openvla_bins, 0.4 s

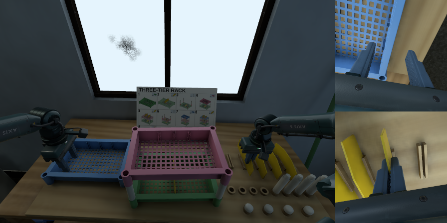R 349 212 695, -1 80 60, -100 -3 2, 2. L -360 187 597, 0 80 60, -3 60 -80, 50. Base. Head -22 37. Camera 665, 0 -80 -60

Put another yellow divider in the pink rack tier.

107 89 93 128 128 128 0 128 128 128 128 128 128 116 128 128 128 128 128
